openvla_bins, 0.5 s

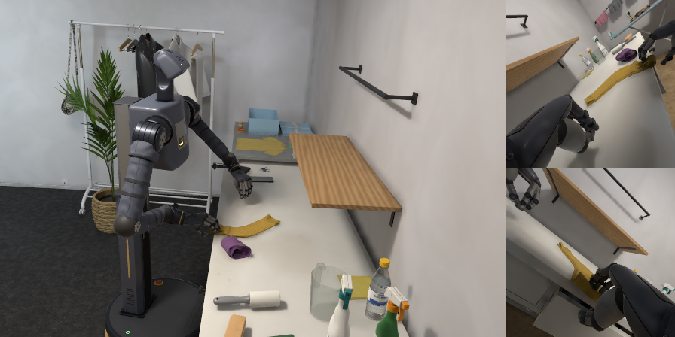R -184 282 1899, 59 76 28, 81 -55 -20, 46, tips 15 17 124, 21 78 125, 4 78 125, -13 76 122, -28 78 110. L -54 139 2152, 15 99 2, -53 6 85, 0, tips 10 -43 121, 21 -48 125, 4 -52 126, -13 -51 122, -27 -53 109. Base. Camera 1042, 6 -93 -35

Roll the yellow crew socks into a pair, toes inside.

132 127 128 128 134 113 85 128 132 128 128 124 128 128 124 128 128 123 128 128 123 128 128 128 128 128 128 128 0 128 128 128 128 128 128 128 128 128 128 128 128 128 128 128 128 128 128
